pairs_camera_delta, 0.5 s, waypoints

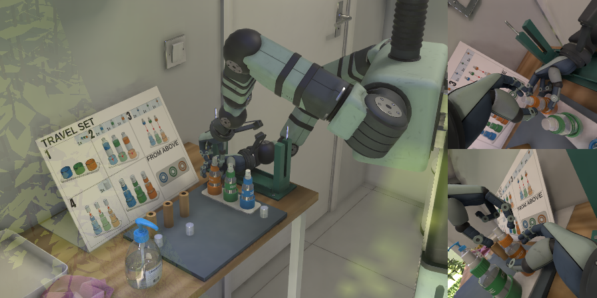R -25 71 1724, -32 49 -81, -95 -15 28, 44, tips 12 12 104, 19 68 105, 6 68 105, -8 35 51. L -26 31 1693, 0 88 47, 60 37 -70, 35, tips 13 -15 104, 20 -63 105, 5 -64 105, -8 -35 52. Base. Camera 953, 0 -88 -48

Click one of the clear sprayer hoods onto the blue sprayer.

R: position x=+14 y=-19 z=+21 grip=-3 thumb thumb_x=+1 thumb_y=+1 thumb_z=+0 index index_x=+0 index_y=-3 index_z=+0 middle middle_x=-1 middle_y=-1 middle_z=+0 ring ring_x=+0 ring_y=-1 ring_z=+4 | L: position x=+65 y=-17 z=-59 rotation rx=+0.0 ry=+23.8 rz=+12.9 grip=-1 thumb thumb_x=+0 thumb_y=+0 thumb_z=+0 index index_x=+0 index_y=-1 index_z=+0 middle middle_x=+0 middle_y=+1 middle_z=+0 ring ring_x=+0 ring_y=+1 ring_z=+3 | base forward=+0 left=+0 turn_left=+0.0
